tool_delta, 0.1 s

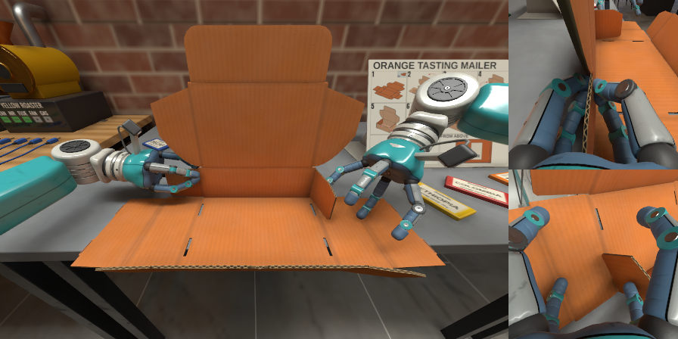R 180 213 210, -58 71 -39, -56 0 83, 110, tips 0 -61 123, 61 0 123, 0 62 123, -54 0 124. L -125 203 291, 99 16 1, 12 -70 -70, 0, tips 0 5 122, 8 0 123, 0 -9 122, -6 0 123. Base. Head 0 33. Camera 1045, 0 54 84, 100 0 0

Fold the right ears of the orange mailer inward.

R499489502521504481496i500500499m500497501r485500498 L499499501500500500499t499470471i465505470m497521486r535505465 B500500500 E499500
